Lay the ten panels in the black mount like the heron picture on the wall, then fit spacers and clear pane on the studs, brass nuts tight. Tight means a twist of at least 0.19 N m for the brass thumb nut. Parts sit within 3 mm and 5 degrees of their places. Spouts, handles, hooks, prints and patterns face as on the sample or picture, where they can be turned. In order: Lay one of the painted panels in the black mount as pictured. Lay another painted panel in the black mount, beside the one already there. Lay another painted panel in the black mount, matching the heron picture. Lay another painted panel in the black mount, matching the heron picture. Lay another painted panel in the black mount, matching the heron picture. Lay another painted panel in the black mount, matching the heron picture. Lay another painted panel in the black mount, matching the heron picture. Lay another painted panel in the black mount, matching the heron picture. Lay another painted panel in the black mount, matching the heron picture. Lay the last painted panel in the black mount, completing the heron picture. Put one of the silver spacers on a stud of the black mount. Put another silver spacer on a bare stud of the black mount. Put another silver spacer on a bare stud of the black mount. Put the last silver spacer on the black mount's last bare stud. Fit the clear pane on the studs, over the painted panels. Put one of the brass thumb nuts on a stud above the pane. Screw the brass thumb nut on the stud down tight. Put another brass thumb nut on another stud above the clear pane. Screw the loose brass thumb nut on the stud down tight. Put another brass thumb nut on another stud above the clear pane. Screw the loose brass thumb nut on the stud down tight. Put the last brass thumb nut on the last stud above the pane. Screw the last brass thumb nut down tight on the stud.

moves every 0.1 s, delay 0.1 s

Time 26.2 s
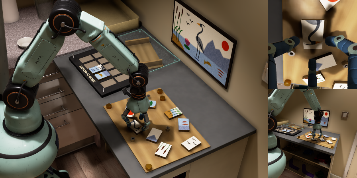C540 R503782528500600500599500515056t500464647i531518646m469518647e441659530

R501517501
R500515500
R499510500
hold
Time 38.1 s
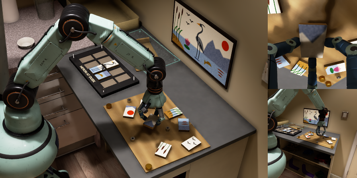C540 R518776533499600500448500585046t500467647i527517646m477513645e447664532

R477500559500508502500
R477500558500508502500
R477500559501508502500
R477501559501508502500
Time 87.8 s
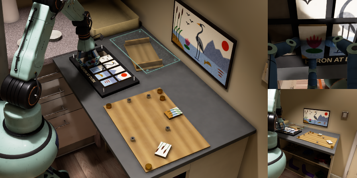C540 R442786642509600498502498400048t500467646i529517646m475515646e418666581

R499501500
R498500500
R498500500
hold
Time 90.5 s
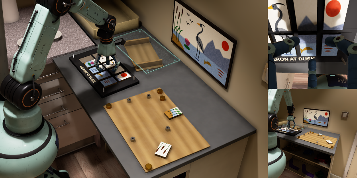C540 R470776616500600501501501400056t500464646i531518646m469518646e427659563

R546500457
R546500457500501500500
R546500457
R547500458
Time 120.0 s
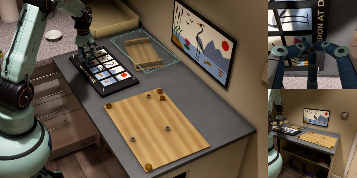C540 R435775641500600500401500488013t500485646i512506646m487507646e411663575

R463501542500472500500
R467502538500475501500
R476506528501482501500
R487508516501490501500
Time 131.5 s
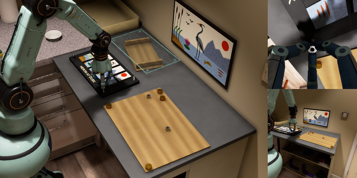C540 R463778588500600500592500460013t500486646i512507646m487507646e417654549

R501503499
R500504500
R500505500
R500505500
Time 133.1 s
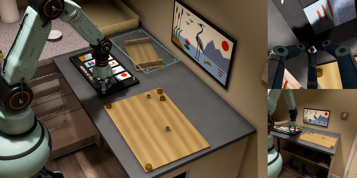C540 R464786588500600500592500460013t500486646i513506646m488507646e421657552

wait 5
R501500499t500506497i493496497m506496497
Rt500502499i498499499m502499499
Rt500499500i501501500m499501500
Rt500497500i503502500m497502500
Rt500497500i503502500m497502500
hold
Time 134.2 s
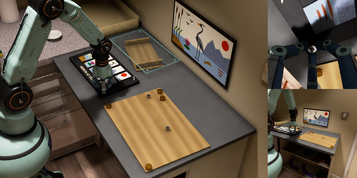C540 R464786588500600500592500460017t500483646i515507646m487508646e421657552

Rm498501500
Rt500499500i501501500m498501500
R500498500i501502500
R500491500t500499500
R504483497
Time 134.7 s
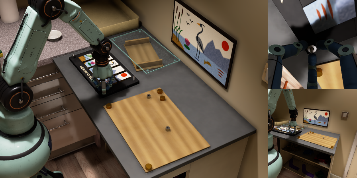C540 R464786588500600500592500460023t500481646i517509646m483510646e421657552

R516476486500500501500
R530475475
R541485466500499500500
R547496461
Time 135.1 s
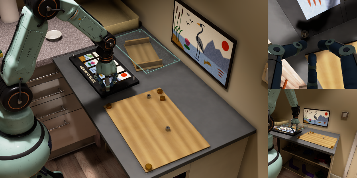C540 R470777582500600500592500460024t500480646i518510646m483510646e419654547

R549501460
R550501460499499500500
R549501459
R549501458
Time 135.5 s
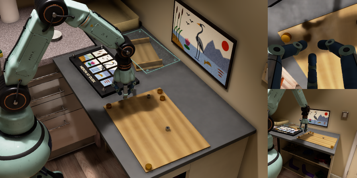C540 R494775563499600500592501462024t500480646i518510646m483510646e432660541

R549501459500499499500
R550501459
R549501460
R549501460499499499500
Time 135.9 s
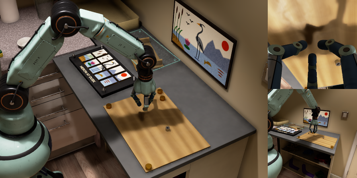C540 R515775544499600501593501463024t500480646i518510646m483510646e445668535

R546505462
R540509466
R526514478
R511515491
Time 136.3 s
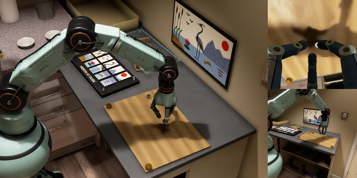C540 R532777530499600500593501464024t500480646i518510646m483510646e454678530

R503509498
hold
hold
R499502501
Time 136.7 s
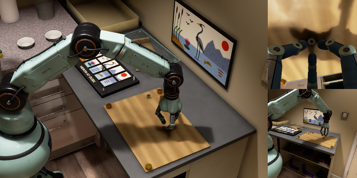C540 R535781527500600500593500464024t500480646i518510646m483510646e457682528

R499508501500499500500
R499514501
R499517501
R499516501
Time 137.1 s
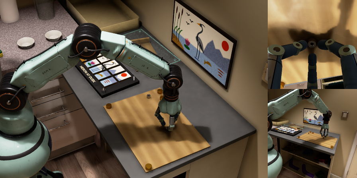C540 R535785528500600500593500464024t500480646i518510646m483510646e458683529

R499510500
hold
hold
hold
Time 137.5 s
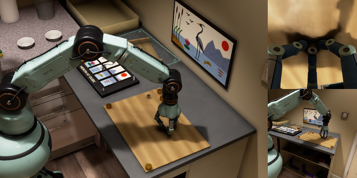C540 R535789528500600500593500464024t500480646i518510646m483510646e459684529

Rt500504500i496498500m503498500
hold
Rt500504500i496498500m503498500
Rt500504500i496497500m504498500
Rt500504500i496497500
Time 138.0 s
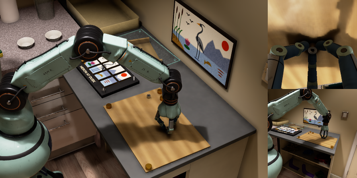C540 R535789528500600500593500464016t500484646i514508647m486508646e459684529

Rt500500499i499499499m501500500
Rt500503498i495497497m505497497
Rt500506497i491495495m509495495
Rt500508496i489494494m510494494
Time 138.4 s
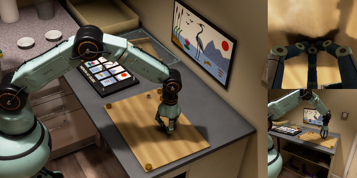C540 R535789528500600500593500464014t500485646i513508646m487507646e459684529

hold
hold
Rt500507497i491494495
hold
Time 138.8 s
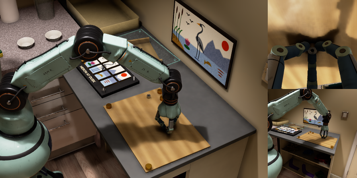C540 R535789528500600500593500464013t500486645i512508646m487507646e459684529

hold
R500492500
R499482502501499500500
R495471512501496500500
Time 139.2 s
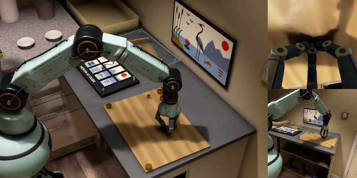C540 R535785528500600500594500465013t500486646i512507646m487507646e458682529

R490466525500493500500
R483477541500488500500
R478491552500484500500
R476499556500483501500
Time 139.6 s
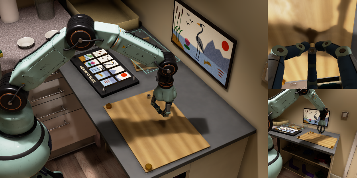C540 R529776541501600500598500478013t500486646i512507646m487507646e452676533

R475500557500483501500
R475500558501483500500
R475500557501483500500
R476500557500483500500
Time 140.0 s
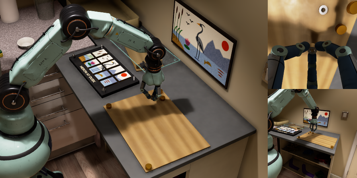C540 R518776566500600500600500504013t500486646i512507646m487507646e446672544

R476500557500482501500
R476500557501482501500
R476500557501483500500
R476501554501484500500
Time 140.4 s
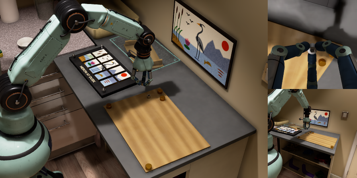C540 R508775592500600500595500530013t500486646i512507646m487507646e442671554

R478502549500485500500
R485505535500489500500
R492508520501494501500
R497506508
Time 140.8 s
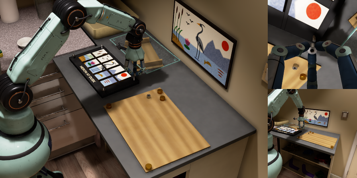C540 R500778611500600500587500548013t500486646i512507646m487507646e439674564

hold
R500500499500500500500i491493495m509496496
hold
hold
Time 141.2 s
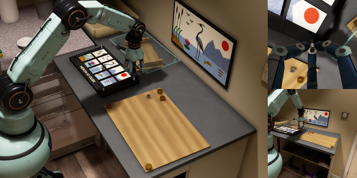C540 R499778611500600500587500549013t500486646i512507646m487507646e439674565

R500501499
R500502498500500499500
R500503499
R500504500
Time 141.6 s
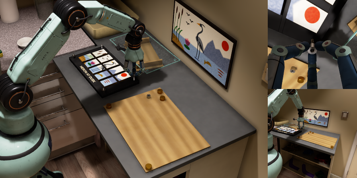C540 R500779610500600500587500549013t500486646i512507646m487507646e439674565

R500505500
R500505500
R500505500
R500506500
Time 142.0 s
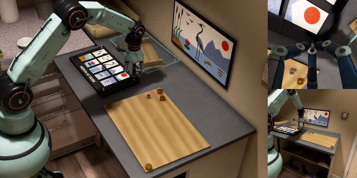C540 R500781611500600500587499549013t500486646i512507646m487507646e440675565

R500506500
R500505500
R500505499
R500505499
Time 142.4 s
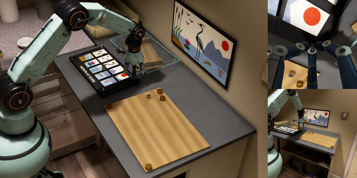C540 R500783611500600500587499549013t500486646i512507646m487507646e440676565

R500505500
R500505500
R500505500
R500505500
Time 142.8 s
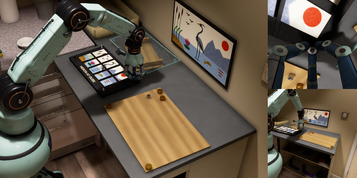C540 R500786611500600500587500549013t500486646i513507646m487507646e441677566

R500504500
Ri490494495m509494495
hold
hold
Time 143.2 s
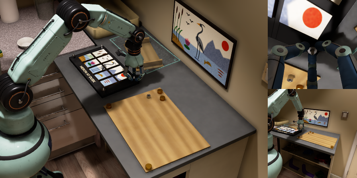C540 R500787611501600500587499549013t500486646i512507646m487507646e441677566

Rt500504499i495497498m505497498
Rt500501500i501500500m500501500
Rt500498500i502501500m498501500
Rt500496500i503502500m497502500
hold
Rt500498500i502501500
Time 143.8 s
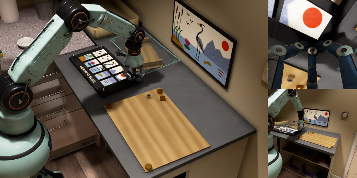C540 R500787610500600500587499549018t500482646i515508646m485508646e441677566

hold
hold
R500496500
R501488499
R505479492500498500500i501501500m499501500
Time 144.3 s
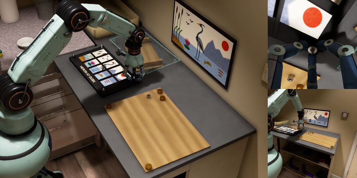C540 R500784610501600500587499549021t500481646i516509646m484509646e441676566

R512473479500496501500t500499500i502501500
R521476466500493501500
R527488455500491500500t500499500
R529500451499490500500
